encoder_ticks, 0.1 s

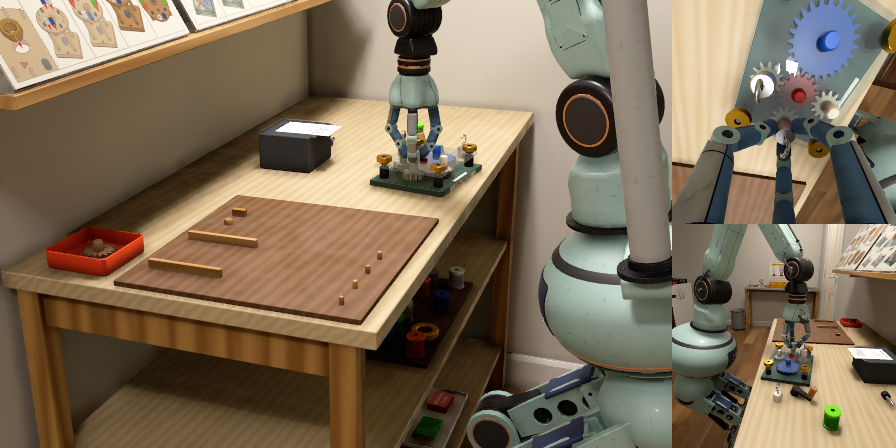R joints 32 9 121 9 40 160, 315 -201 68, -1 0 -100, -95 30 1, 18, tips 0 -16 146, 15 9 146, -15 8 146. Torso joints 155. Base. Camera -100 1387 554, 32 -88 -36, -94 -33 -1
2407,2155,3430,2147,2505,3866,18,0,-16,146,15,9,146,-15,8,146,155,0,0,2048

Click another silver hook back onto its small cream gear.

2406,2160,3432,2149,2497,3865,3,0,-2,139,-3,-2,135,3,-2,135,155,0,0,2048
